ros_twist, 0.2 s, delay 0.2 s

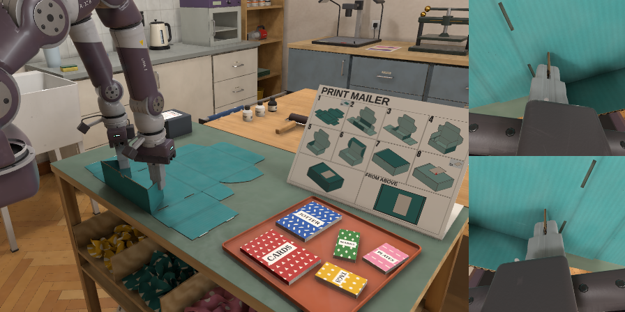R 426 -93 59, 4 1 -100, 50 -87 1, 2. L 427 87 59, 4 -1 -100, -51 -86 -1, 2. Base. Camera -44 -846 524, 64 65 -41, 70 -71 -2

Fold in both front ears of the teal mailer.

right_twist: {linear: {x: 0.010, y: -0.032, z: -0.003}, angular: {x: 0.04, y: 0.00, z: -0.57}}
right_gripper: {position: 0.000}
left_twist: {linear: {x: 0.008, y: 0.034, z: 0.002}, angular: {x: -0.03, y: 0.00, z: 0.56}}
left_gripper: {position: 0.000}
cmd_vel: {linear: {x: 0.000, y: 0.000}, angular: {z: 0.00}}
